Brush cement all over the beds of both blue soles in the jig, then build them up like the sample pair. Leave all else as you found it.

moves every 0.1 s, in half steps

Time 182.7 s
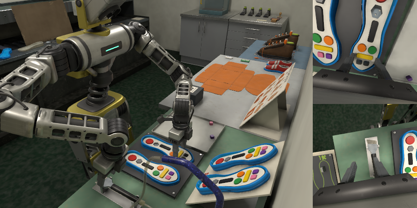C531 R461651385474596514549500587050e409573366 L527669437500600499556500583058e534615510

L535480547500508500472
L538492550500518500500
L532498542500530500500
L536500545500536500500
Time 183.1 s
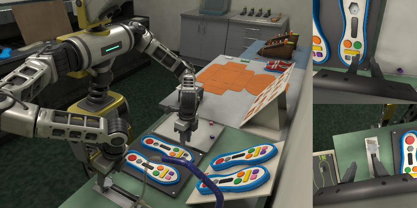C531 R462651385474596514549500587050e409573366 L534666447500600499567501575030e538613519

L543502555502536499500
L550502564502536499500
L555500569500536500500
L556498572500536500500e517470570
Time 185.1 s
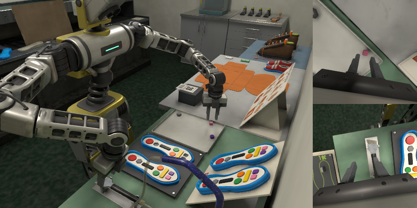C531 R462651385474596514549500587050e409573366 L573669496500600500600500495030e542598560

L502518499
L502534499
L502536499
L502528499
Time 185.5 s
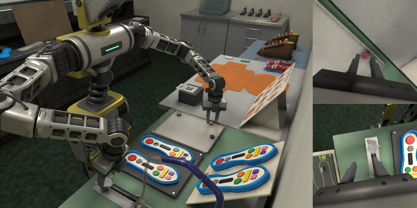C531 R462651385474596514549500587050e409573366 L573675496500600500600500495030e542601558

L500516500
hold
hold
L500498500500500500483
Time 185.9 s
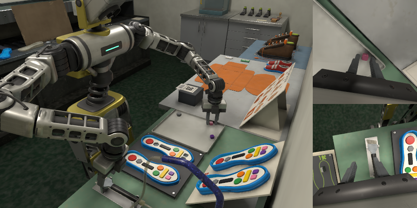C531 R461651385474596514549500587050e409573366 L573677496500600500600500495030e542602558

hold
hold
hold
L500496500
L500480500500500500494
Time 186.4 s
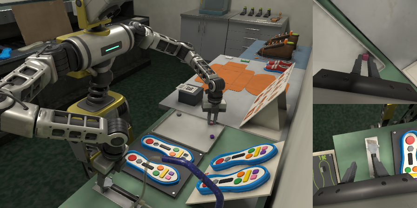C531 R462651385474596514549500587050e409573366 L573676496500600500600500495018e542601558

L497460495
L485452474e511482495
L471458456500498500500
L469474451500484500500
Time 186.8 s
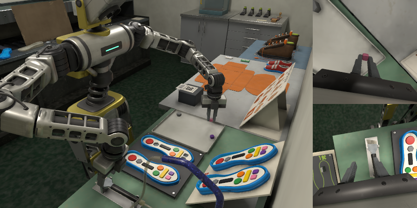C531 R461651385474596514549500587050e409573366 L570667491500600500600500495017e543599557

L472490458500470500500
L470498454500464500500
L467500447501464502500
L459500436500464500500
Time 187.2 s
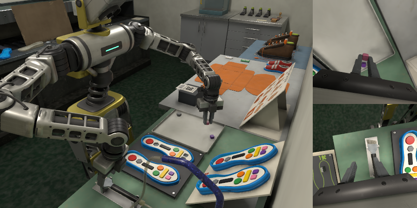C531 R462651385474596514549500587050e409573366 L563666481500600500598500519017e544602550

L455502428500464500500
L452502426500464500500
L452500426500464500500
L452500426498464501500
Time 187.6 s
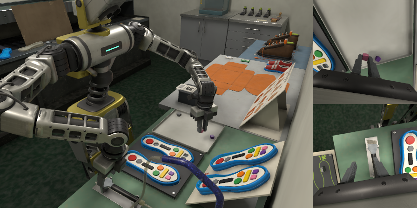C531 R462651385474596514549500587050e409573366 L553666465500600500590500544017e544607537

L452500426498464501500
L453500428500464500500e487512430
L453500429500464500500e486510431
L466500445500464500500e485510447
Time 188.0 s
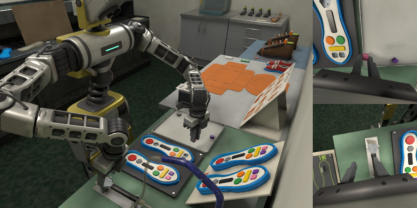C531 R462651385474596514549500587050e409573366 L543666450500600500575500567017e541610522

L477500462500464500500e487510464
L478500464500468500500
L471504456500476500500
L470508453
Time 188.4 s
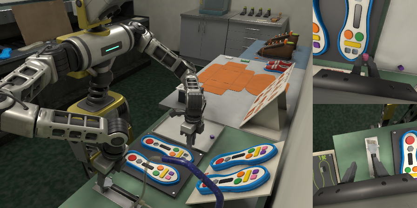C531 R462651385474596514549500587050e409573366 L537666441500600500557500582017e538612513

L473512460
L486508476
L496502491
hold
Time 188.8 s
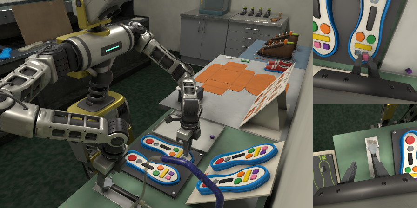C531 R462651385474596514549500587050e409573366 L534668435500600500557500582017e535613507

hold
L500508500
L499518498498498501500
L499522498
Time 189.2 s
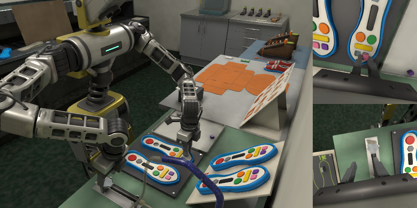C531 R462651385474596514549500587050e409573366 L534670435500600500556501583017e534613507

L500518500
hold
L500502500499500498510
L500500500499500498507
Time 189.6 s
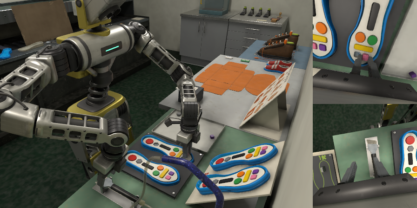C531 R461651385474596514549500587050e409573366 L534672435500600499556501583027e534614508

hold
hold
L500498500
L500482500
L504466503
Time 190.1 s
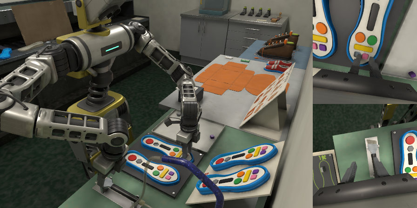C531 R462651385474596514549500587050e409573366 L534671435500600499556500583024e534614508

L521468521500498500500
L539480543501492502508
L554492558501480502500
L558498563500472500500e521494561
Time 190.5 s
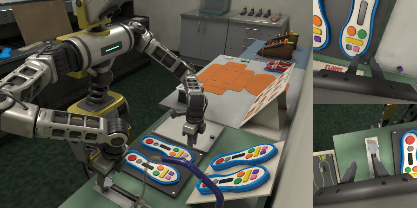C531 R462651385474596514549500587050e409573366 L541666443500600499550501587032e538613515

L563500567500470500500
L566500570500470500500
L563502569500470500500
L558502563500470500500
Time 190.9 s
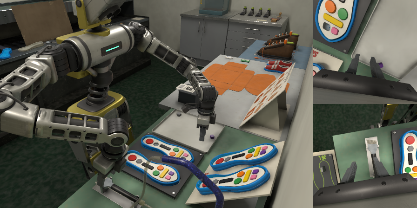C531 R462651385474596514549500587050e409573366 L555666457500600499529501596032e541611529

L553502556500474500500
L548504552500478500500
L539512543
L530518532
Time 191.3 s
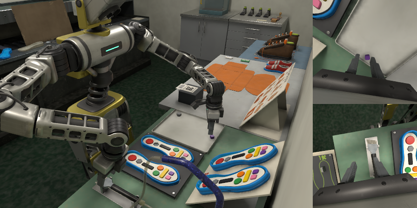C531 R462651385474596514549500587050e409573366 L565667468500600499514501599032e542610537

L518514518
L508504507502498499500
hold
L499500498500500500500
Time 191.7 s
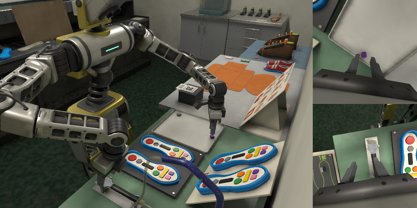C531 R461651385474596514549500587050e409573366 L567669470500600499514501599032e542610538

hold
L499502498500500500495
L498516496500492500500
L497532495501486502500
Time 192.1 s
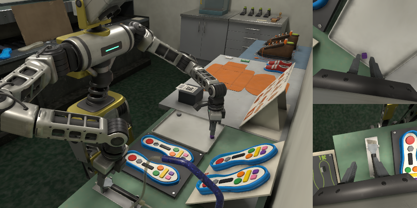C531 R461651385474596514549500587050e409573366 L567671470500600499510501599027e541611538

L498536496
L499530498
L500516500
hold
